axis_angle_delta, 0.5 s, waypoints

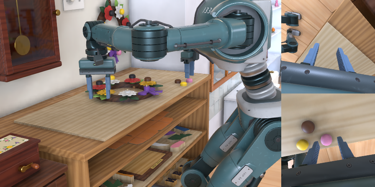R 156 -491 46, 0 0 -100, -43 -90 0, 46. L 477 181 145, 0 0 -100, 100 2 0, 46. Base. Camera 235 1350 492, 9 -96 -28, -100 -8 -4

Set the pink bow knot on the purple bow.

right position: 0.2 0.5 -2.3; rotation: -0.01 0.09 -1.00 0.5
left position: 0.0 0.0 0.0
base: 0.0 0.0 0.0
